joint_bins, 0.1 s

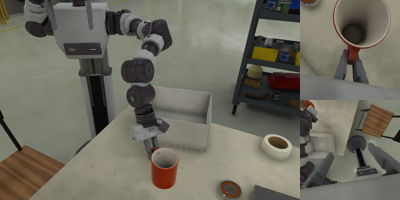R joints 156 -17 -147 62 -19 89 -162, 488 69 491, 0 0 -100, 0 -100 0, 104. L joints 97 28 -114 60 -63 -5 149, 713 320 100, 36 17 -92, 43 -90 0, 14. Torso joints 761. Camera 1223 267 666, -84 6 -54, 7 100 0

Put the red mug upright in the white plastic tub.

128 128 128 128 128 128 128 255 128 128 129 128 127 127 128 0 135
